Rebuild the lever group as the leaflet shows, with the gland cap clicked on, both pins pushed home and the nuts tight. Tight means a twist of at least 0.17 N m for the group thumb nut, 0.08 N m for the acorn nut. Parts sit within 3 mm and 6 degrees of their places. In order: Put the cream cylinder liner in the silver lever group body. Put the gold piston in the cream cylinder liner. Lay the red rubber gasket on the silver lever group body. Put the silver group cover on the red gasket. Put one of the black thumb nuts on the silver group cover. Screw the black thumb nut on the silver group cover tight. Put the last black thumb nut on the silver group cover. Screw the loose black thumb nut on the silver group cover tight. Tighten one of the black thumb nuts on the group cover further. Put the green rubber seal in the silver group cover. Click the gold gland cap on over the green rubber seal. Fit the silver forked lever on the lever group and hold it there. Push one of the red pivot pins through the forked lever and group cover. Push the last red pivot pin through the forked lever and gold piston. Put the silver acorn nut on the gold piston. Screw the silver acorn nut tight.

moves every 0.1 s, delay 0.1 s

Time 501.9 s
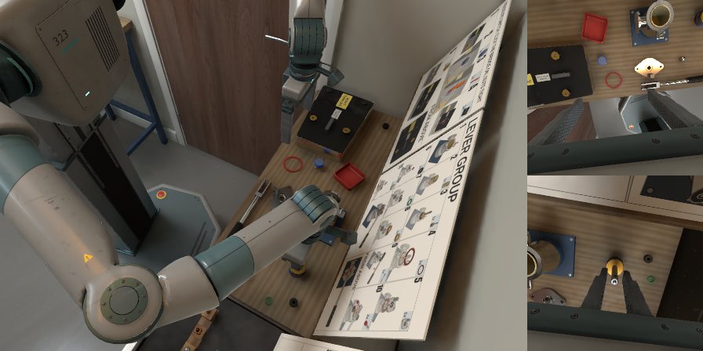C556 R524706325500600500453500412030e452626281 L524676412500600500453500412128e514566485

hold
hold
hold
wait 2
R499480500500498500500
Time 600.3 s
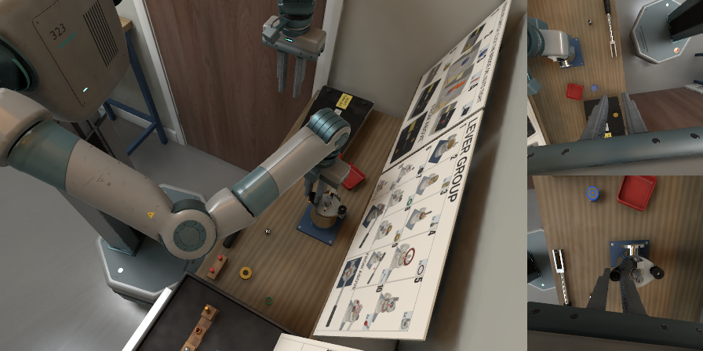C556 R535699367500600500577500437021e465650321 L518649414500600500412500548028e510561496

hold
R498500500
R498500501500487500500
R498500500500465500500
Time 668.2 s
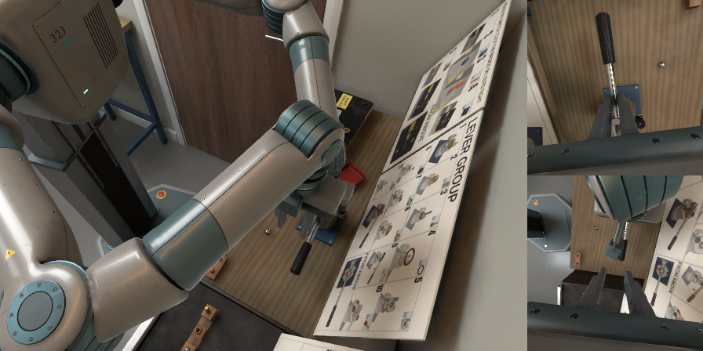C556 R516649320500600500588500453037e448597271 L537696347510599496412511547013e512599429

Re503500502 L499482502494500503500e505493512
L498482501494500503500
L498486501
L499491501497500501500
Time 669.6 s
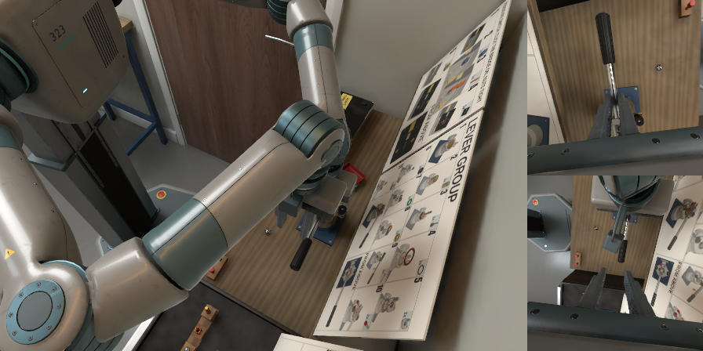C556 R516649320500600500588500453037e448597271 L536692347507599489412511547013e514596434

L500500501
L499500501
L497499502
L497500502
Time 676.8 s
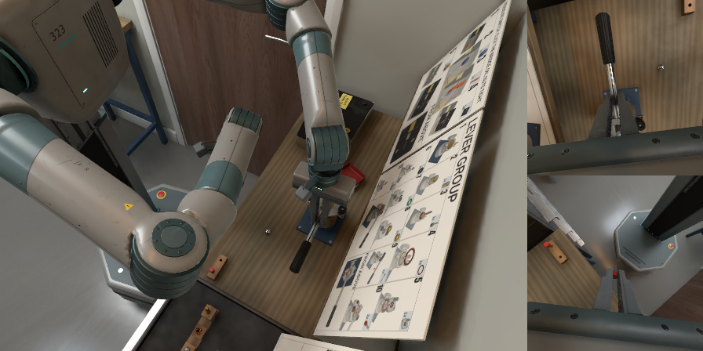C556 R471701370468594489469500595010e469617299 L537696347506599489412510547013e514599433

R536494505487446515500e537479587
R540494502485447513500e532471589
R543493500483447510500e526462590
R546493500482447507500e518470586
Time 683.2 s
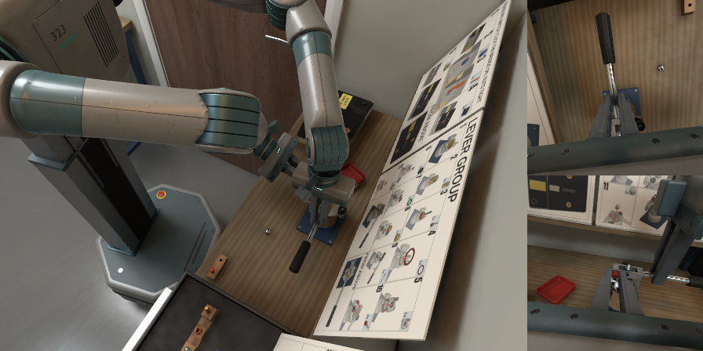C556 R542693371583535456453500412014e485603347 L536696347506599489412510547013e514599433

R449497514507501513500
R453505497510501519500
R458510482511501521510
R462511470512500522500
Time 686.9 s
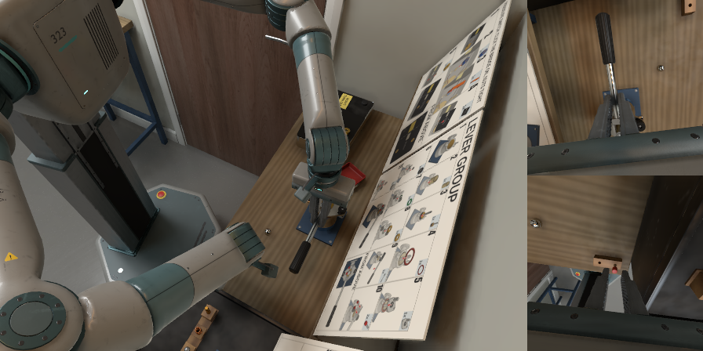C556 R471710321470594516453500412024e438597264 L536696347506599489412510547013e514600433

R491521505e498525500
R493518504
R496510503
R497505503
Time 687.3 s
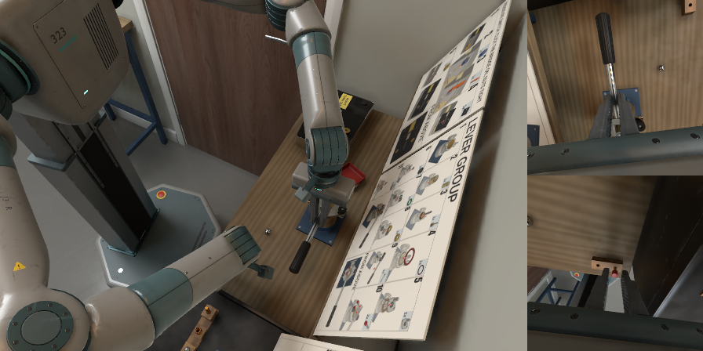C556 R469715322470594516453500412024e438603264 L536696347506599489412510547013e514600433

hold
hold
hold
R499499501500500500476
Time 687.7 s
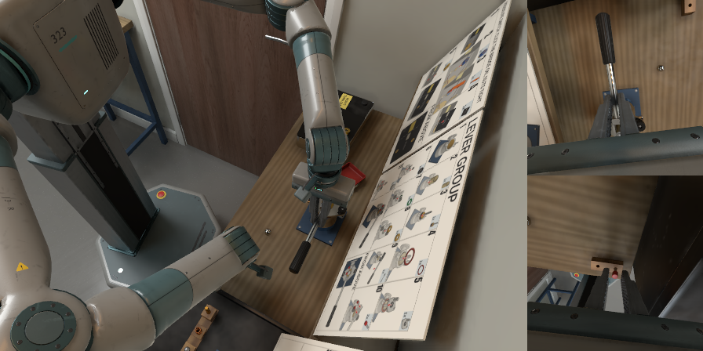C556 R469716323470594516453500412024e438604264 L536696347506599489412510547013e514600433

hold
hold
hold
hold
hold
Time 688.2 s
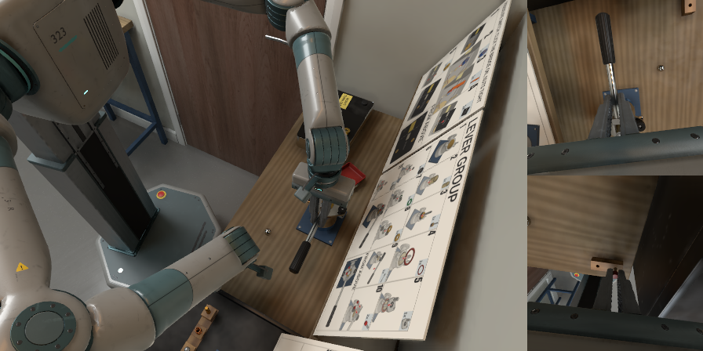C556 R469716323470594516453500412010e438604264 L536696347506599489412510547013e514600433

R500491501
R500483501
R500475501
R500472502499500499500
R505470506497500495500
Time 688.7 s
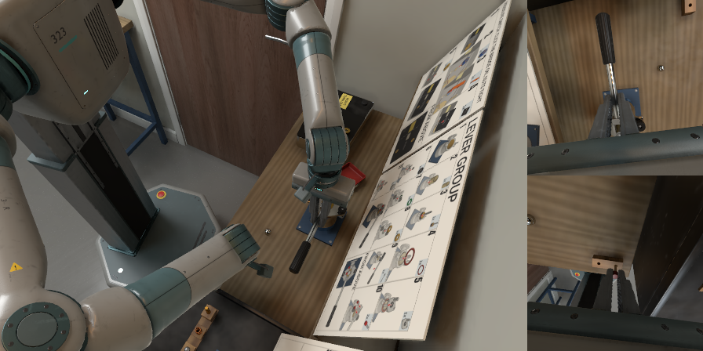C556 R469713322470594516453500412010e437602263 L536696347506599489412510547013e514600433

R511470511494500489500
R519477518491500484500
R525485524489500481500
R530492529488500479500e529490520
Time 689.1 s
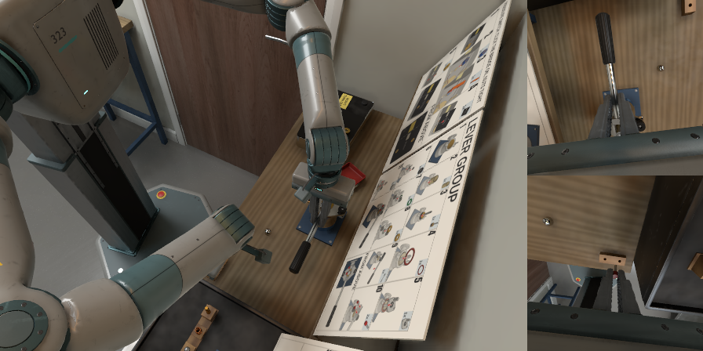C556 R472704325479597511453500412010e436596263 L536696347506599489412510547013e514600433

R531495531488500478500e533494524
R532496532488500477500e536498528
R532496531489499477500
R532496531489499477500
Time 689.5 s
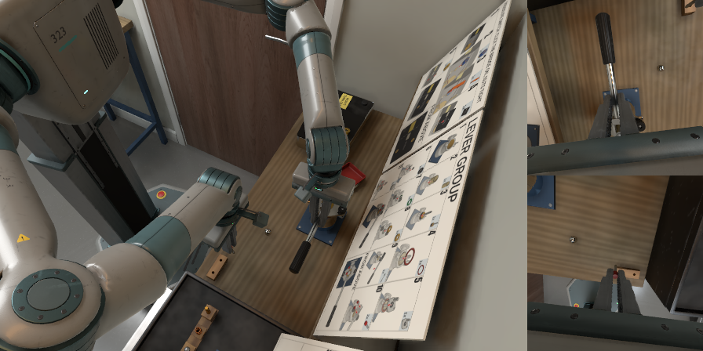C556 R483702335506600496453499412010e449593272 L536696347506599489412510547013e514600433

R532495531488500477500
R531495532488500477500
R531494532488500477500
R531493532488500477500
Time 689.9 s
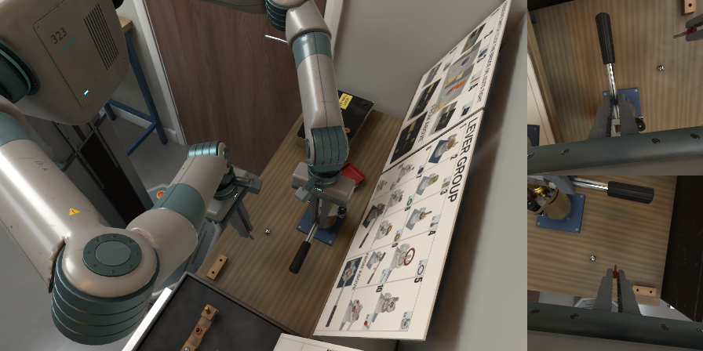C556 R492701343527595485453499412010e458597281 L536696347506599489412510547013e514600433

R531493531488500477500
R531493532488500477500
R531493532488500477500
R530492532488500477500
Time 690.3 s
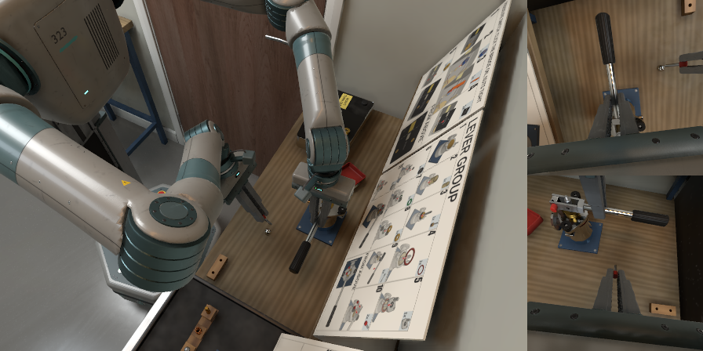C556 R503699353550583473453500412010e470604297 L536696347506599489412510547013e514600433

R530491532488500476500
R529491532487500477500
R529490532487500477500e521514569
R530490529487500477500e520503575
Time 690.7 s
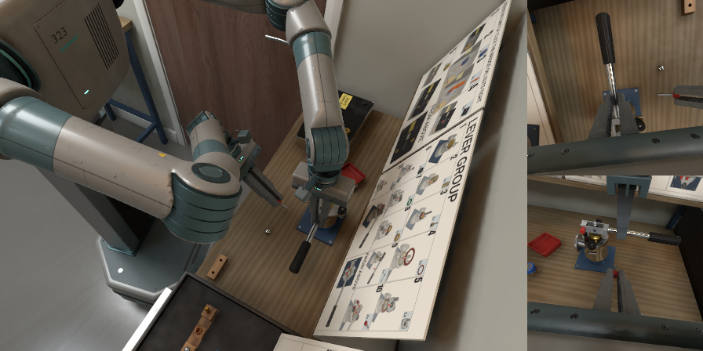C556 R513697363568563463453500412010e478611317 L536696347506599489412510547013e514600433

R533490525488499478500e517494574
R538492510491499483500e511489552
R540494496495499489500e505489523
R530496490498500495500e501493502
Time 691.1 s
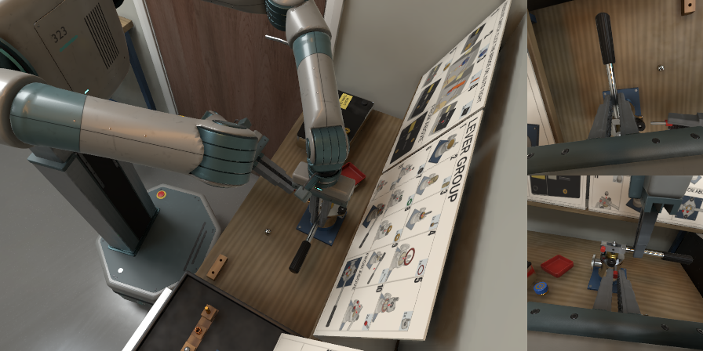C556 R526694372582537456453500412010e484611341 L536696348506599489412510547013e514600433

R517498491e500496496
hold
hold
hold
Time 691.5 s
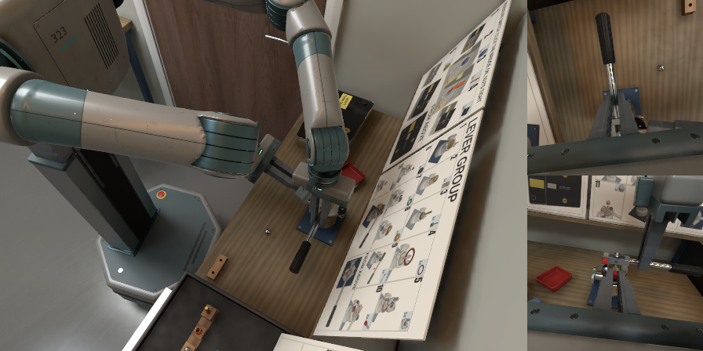C556 R532694369583535456453500412010e484610341 L536696347506599489412510547013e514600433

hold
R501499499
R504499497
R506498496
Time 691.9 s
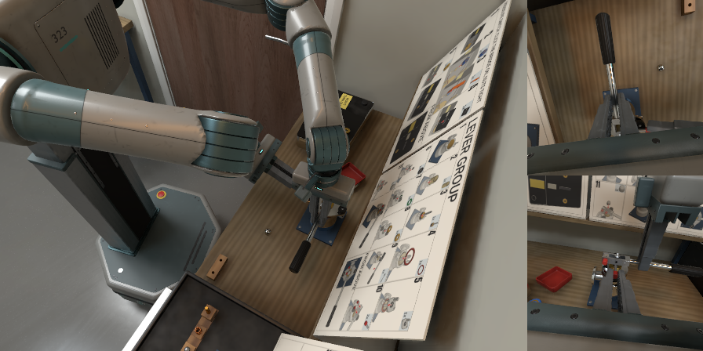C556 R532694369583535456453500412010e484609340 L536696348506599489412510547013e514600433

R507498495
R508499495
R508499495
R506499497
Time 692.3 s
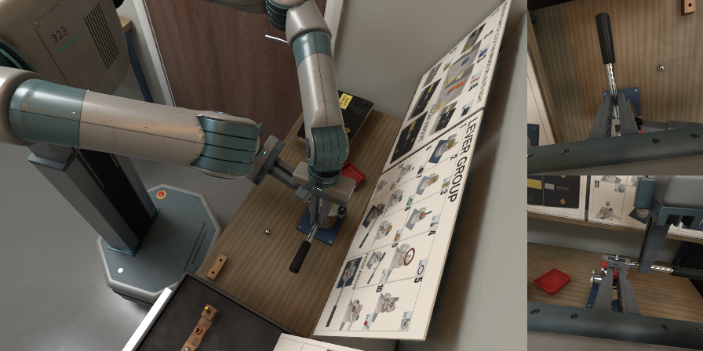C556 R535694367583535456453500412010e484608339 L536696347506599489412510547013e514600433

hold
hold
hold
R502499498
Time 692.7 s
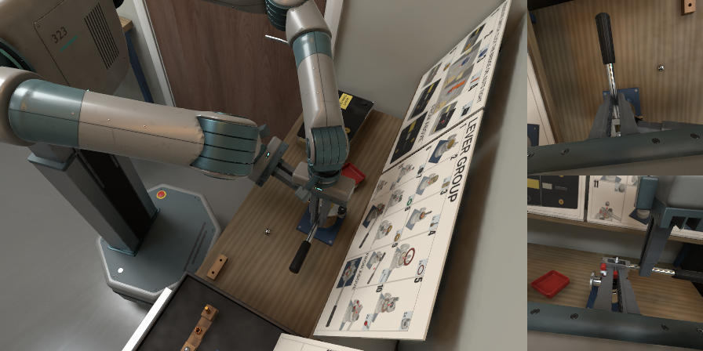C556 R536694366583535456453500412010e484608339 L536696347506599489412510547013e514600433

R505499496
R508499495
R510499494
hold
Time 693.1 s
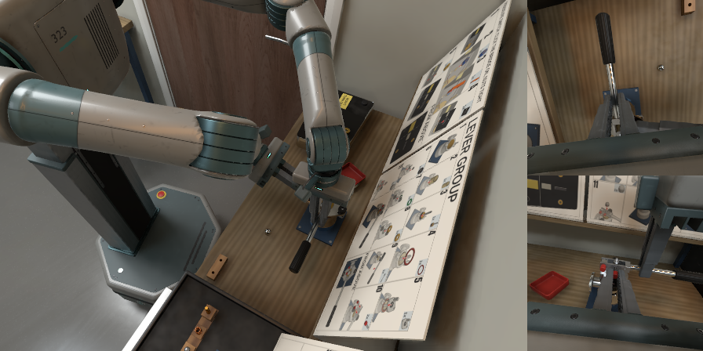C556 R538694366583535456453500412010e484608338 L536696347506599489412510547013e514600433

R503499498499500499500
hold
hold
hold
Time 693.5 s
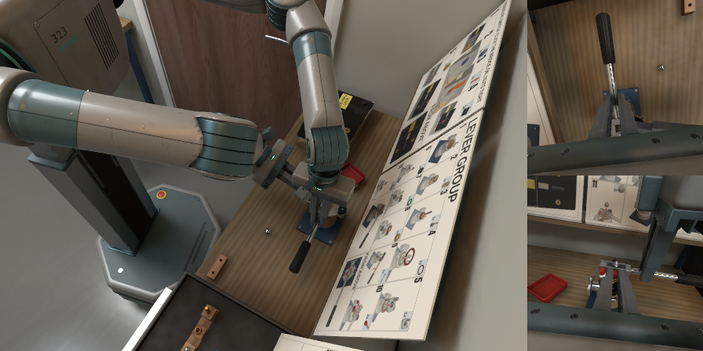C556 R540694365583534456453500412010e484607338 L536696347506599489412510547013e514600433

R502498499
R504498497
hold
R502499498
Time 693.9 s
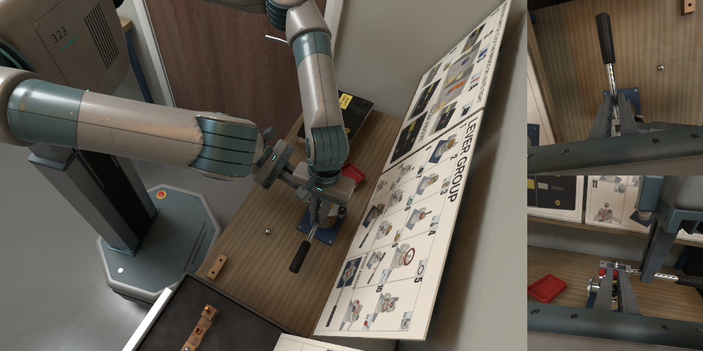C556 R541694364583534456453500412010e484607338 L536696347506599489412510547013e514600433

hold
hold
R500499500500500500514
R499499501500500500505
hold
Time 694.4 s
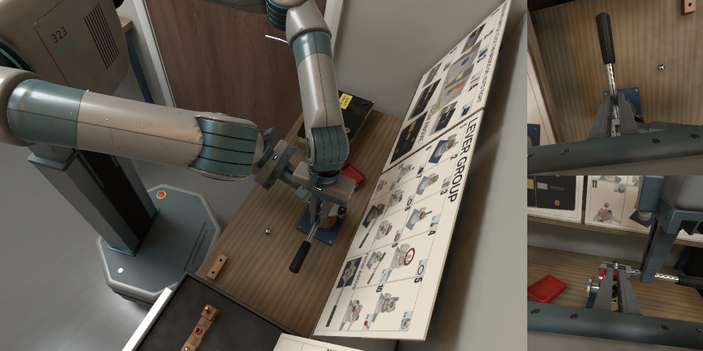C556 R541694364583534456453500412018e484607338 L536696347506599489412511547013e514600433

hold
hold
hold
hold
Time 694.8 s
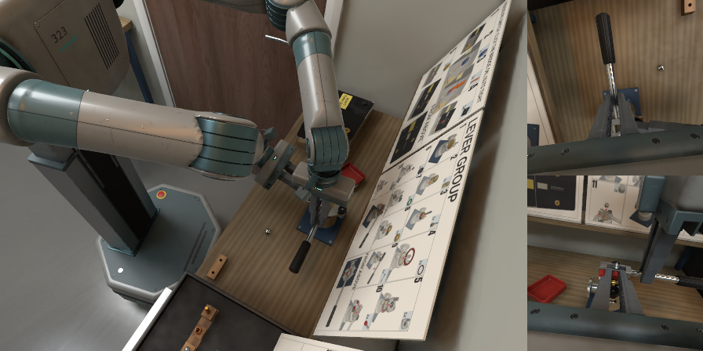C556 R541694364583534456453500412015e484607338 L536696347506599489412510547013e514600433

hold
hold
L499499500500500500514
hold
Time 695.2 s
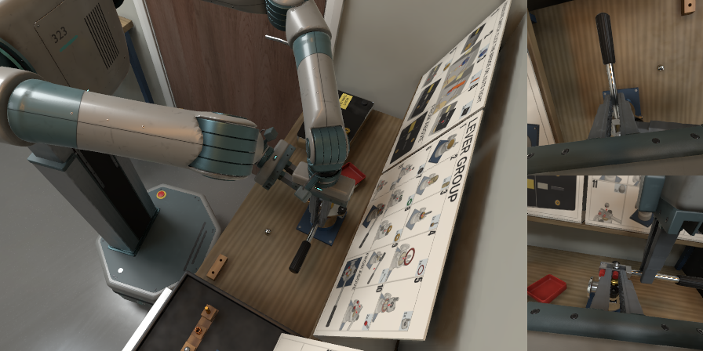C556 R541694364583534456453500412015e484607338 L536696347506599489412510547013e514600433

hold
hold
hold
hold
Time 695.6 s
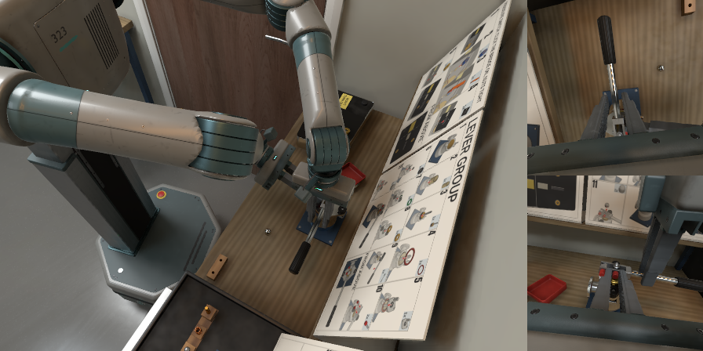C556 R541694364583534456453500412015e484607338 L536696347506599489412510547027e514600433

hold
hold
hold
L499499500
hold
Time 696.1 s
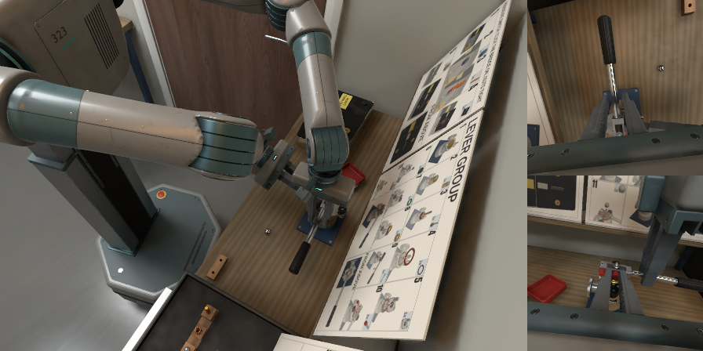C556 R541694364583534456453500412015e484607338 L536696347506599489412510547027e514600433

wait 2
R481493510 L500483507
R465489518501500501500 L502469516501500500500
R458491523504498507500 L510466532502500500500
R463496520507497513500 L516476547502500501500e510483537
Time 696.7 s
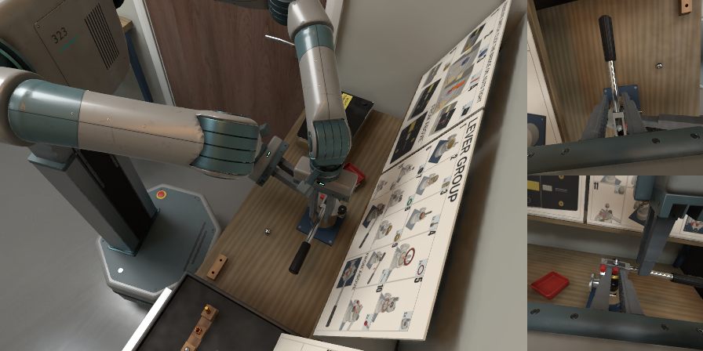C556 R535692367583535456453500412015e484607339 L537691350506599490412510547027e514597435

R469504511509496518500 L523488557503500502500e510490542
R473511503510496520515 L526496561503500502540e510497544
R476514494510495522500 L527498561504500502540e508500542
R478515490510495522500 L526499561504500502538e506500542
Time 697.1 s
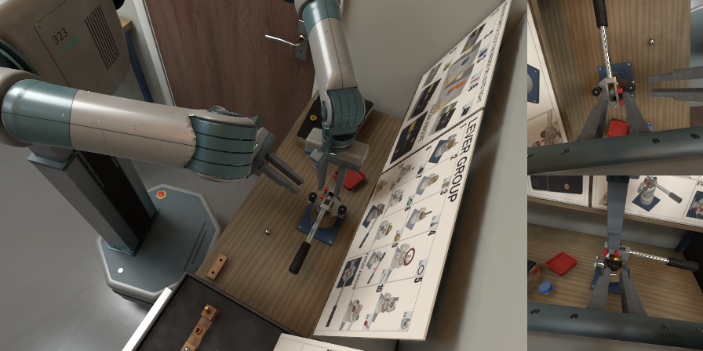C556 R525694371576554464457500410030e484602334 L545687367505600492412508547047e518592448

R479517486510495523500 L526499562504500502500e504500541
R480517485510495523500 L526499562503500502500e503501540
R482516484510495523500e481490450 L527498562503499502500e502501538
R482516484510495523500e479500446 L526498561503499502500e501503535
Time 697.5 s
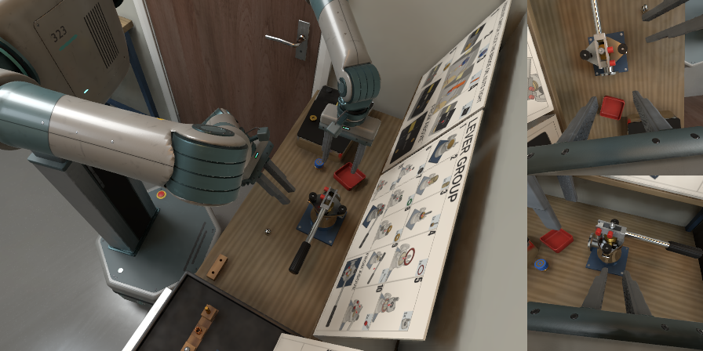C556 R519699366561575475462499407030e481596320 L553687387502600496412504547070e520591463

R482516483509495523500e477501449 L525499557503500502500e500503530
R482515482509494523500 L522498550503500501500
R482514483509494523500e479503460 L514498535
R482514483508495523500e481505466 L507498520
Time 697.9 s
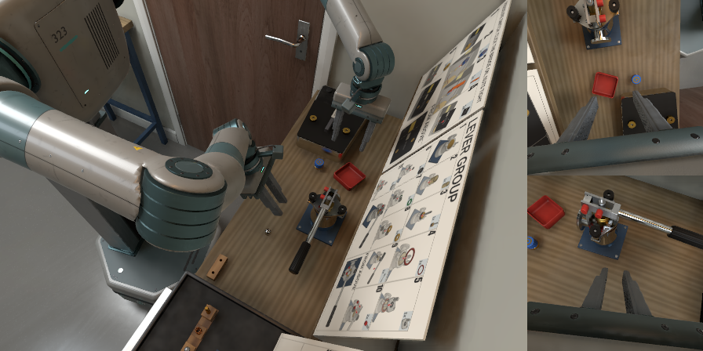C556 R513705361541590486468499405030e474595304 L562687405500600499412501547070e519591475

R481515484508495523500 L502499507501500500500
R482516483507495523500
R484518486507495522500
R486518489506496521500 L499499500
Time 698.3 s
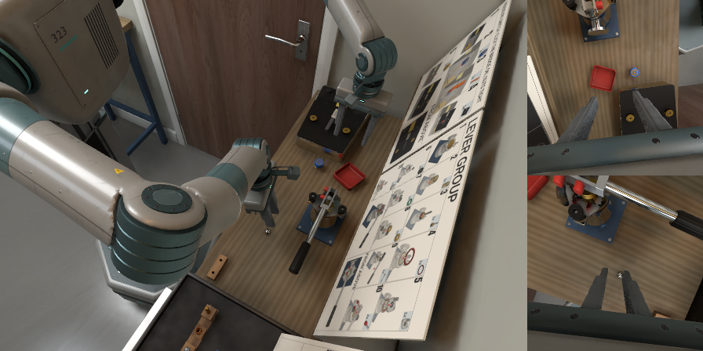C556 R507710355516599495474499404030e468596295 L563687408500600500412500547070e519591477

R490514494504497515500
hold
R497502500501499503500
hold
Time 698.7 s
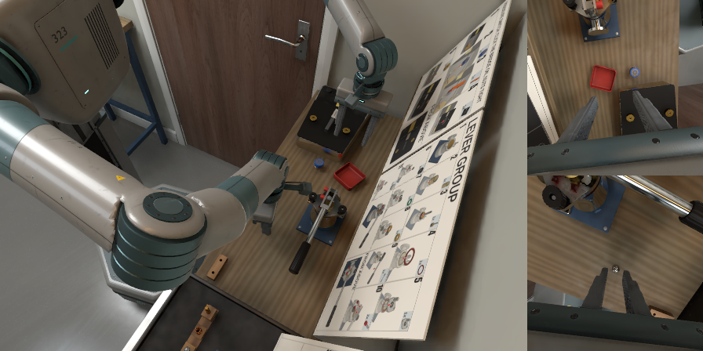C556 R505715353500600500477500403030e468598294 L563687408500600500412500547070e519591477

hold
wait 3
R498499499
hold
hold
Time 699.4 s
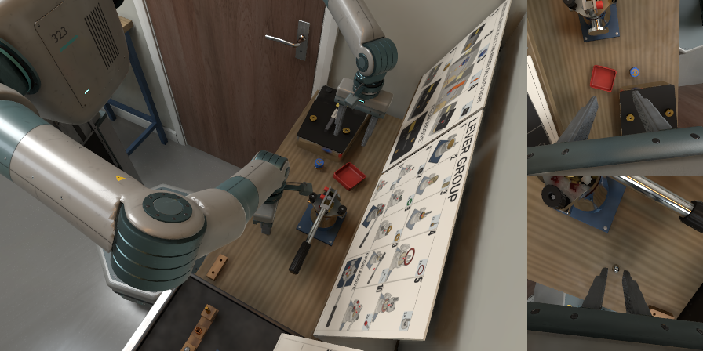C556 R505715353500600500477500403030e468598294 L563687408500600500412500547070e519591477

hold
hold
R500513500
R501525499
R500531499
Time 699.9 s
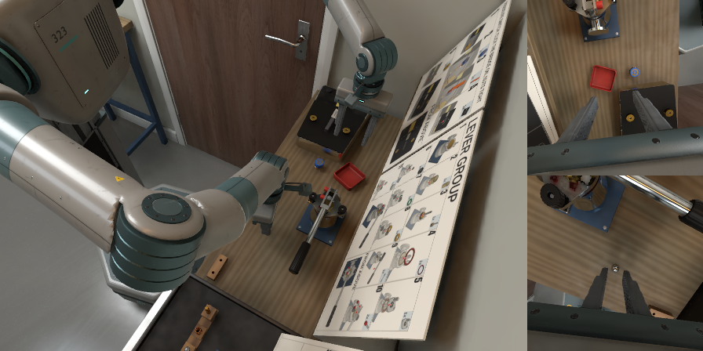C556 R505715353500600500477500403030e468599293 L563687408500600500412500547070e519591477

R500526499
R499515500
hold
hold
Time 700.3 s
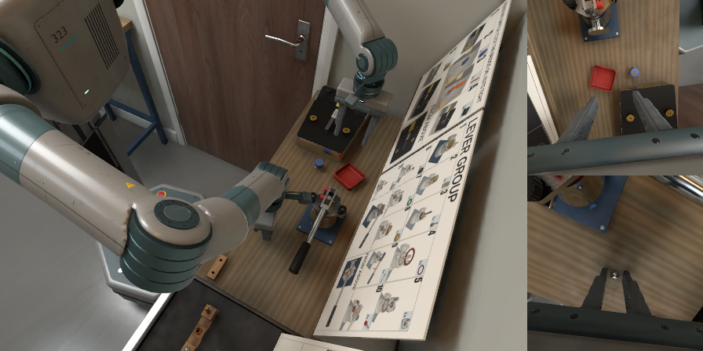C556 R505724353500600500477500403030e468606295 L563687408500600500412500547070e519591477

R499500500
hold
R499500500500500500496
R499499500
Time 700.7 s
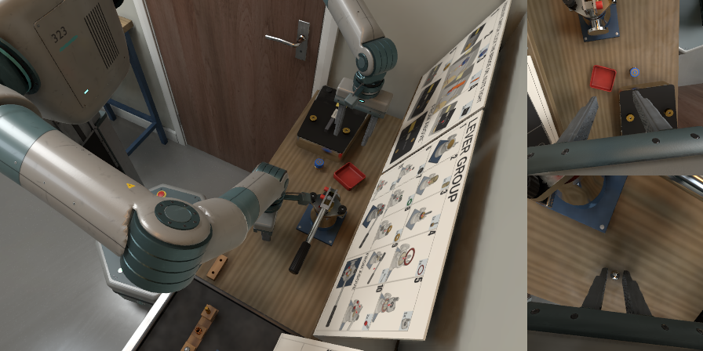C556 R505725353500600500477500403030e468606295 L563687409500600500412500547070e519591477

R499499500500500500496 L498499500
hold
R499499500500500500496
hold
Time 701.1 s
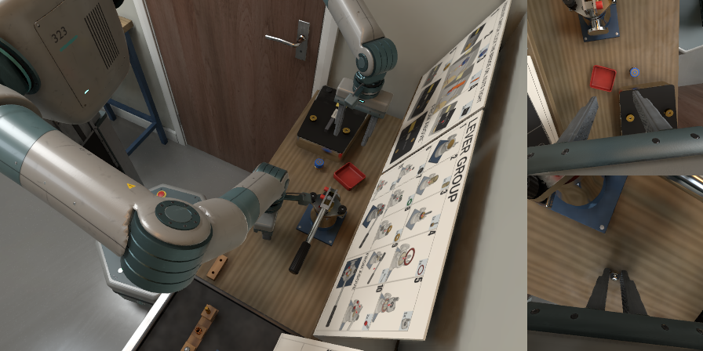C556 R505725353500600500477500403022e468606295 L563687408500600500412500547070e519591477

R499499500500500500496
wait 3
R505480504e503487503
R512462508e505476505
R524447514e509467511
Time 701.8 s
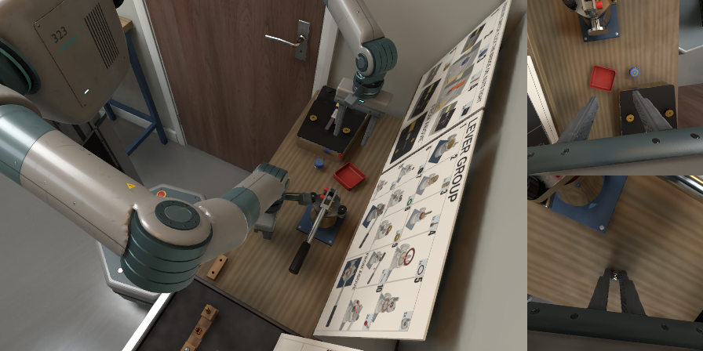C556 R505724353500600500477500403018e468606295 L563687408500600500412500547070e519591477

R532444519
R538444521
R540445523
R541446523
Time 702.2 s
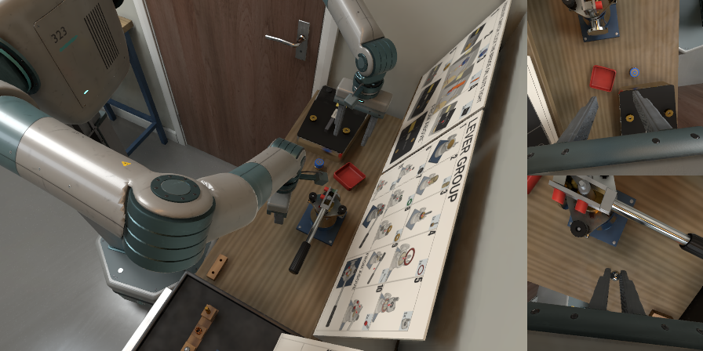C556 R515707358500600500477500403018e471595299 L563687409500600500412500547070e519591477

R542447521
R546451515
R550459507
R548480496
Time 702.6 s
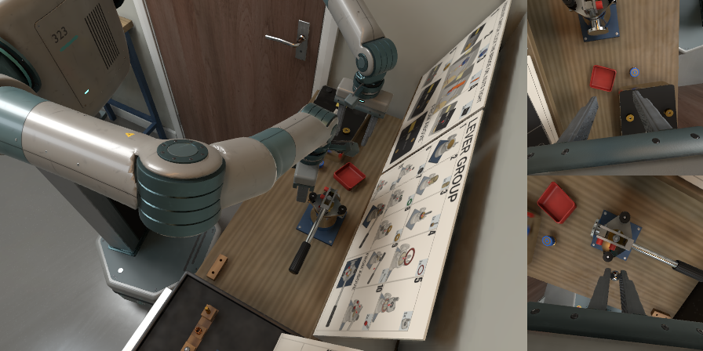C556 R529690365499600500477500403018e475588308 L563687409500600500412500547070e519591477

R542499488
R527508488
hold
hold
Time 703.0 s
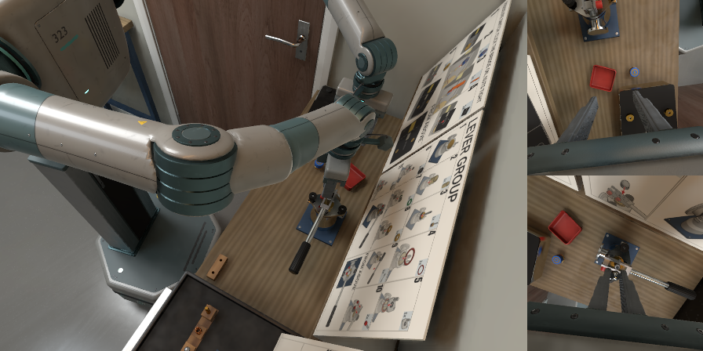C556 R543686363499600500477500403018e478591314 L563687409500600500412500547070e519591477

R499500499
hold
hold
R499503499
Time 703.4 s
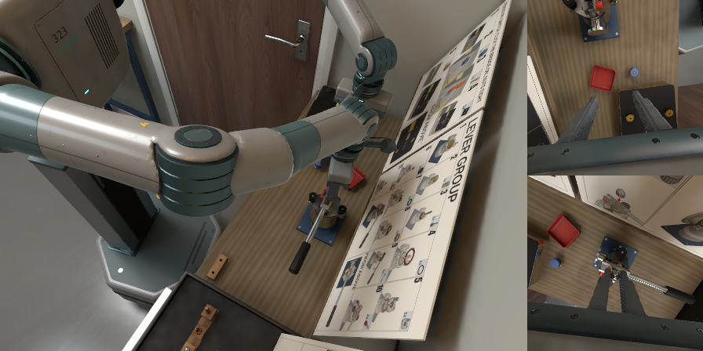C556 R544687362500600500477500403018e479591315 L563687409500600500412500547070e519591477

R499505499
R498508499
R498508500
R498506500
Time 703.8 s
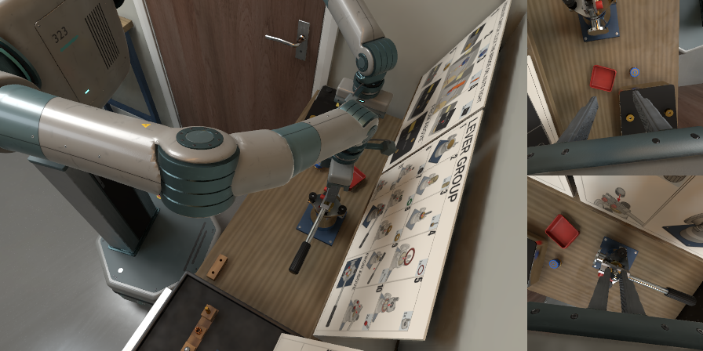C556 R544689362500600500477500403018e479592315 L563687409500600500412500547070e519591477

hold
hold
hold
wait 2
R499501499500522500500e502498506
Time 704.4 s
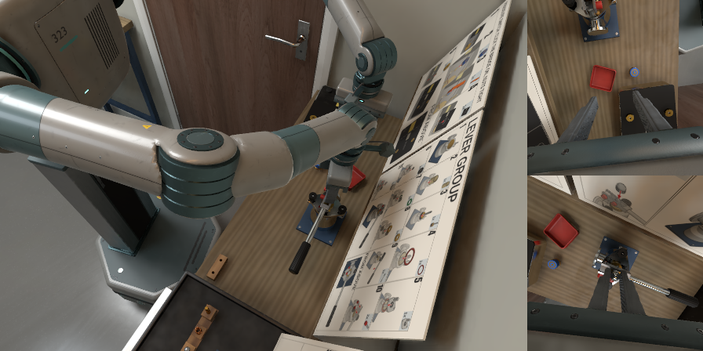C556 R544690362500600500477500403018e479593315 L563687409500600500412500547070e519591477

R499501499500543500500
R499501499500561500500
R499501499499568500500
R499501500500570500500
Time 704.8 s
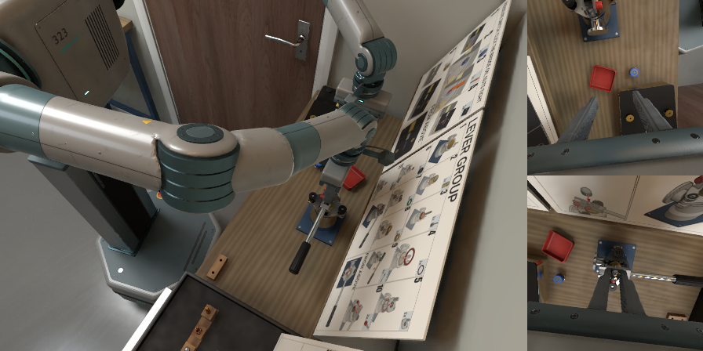C556 R544690362500600500445500417018e479591316 L563687409500600500412500547070e519592477

R499501500500570500500
R499501500500570500500
R499501500500570500500e503495508
R499501500499570500500
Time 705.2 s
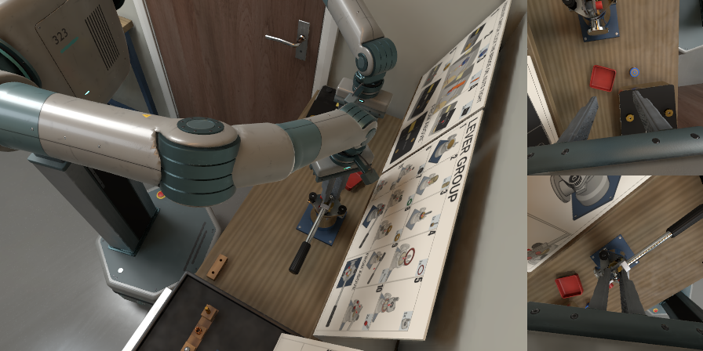C556 R544690362499600500402499479018e479589317 L563687409500600500412500547070e519592477

R499501500499570500500
R499501500499571500500
R499500500500571499500e502492508
R500500500500571499500
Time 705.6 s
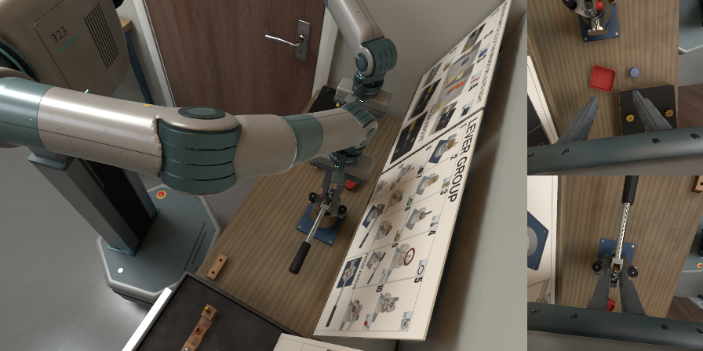C556 R544690362499600500416499554018e480586319 L563687409500600500412500547070e519591477

R500500499500570499500
R500500499499570500500
R500500499499570500500e503492514
R500500499499570500500
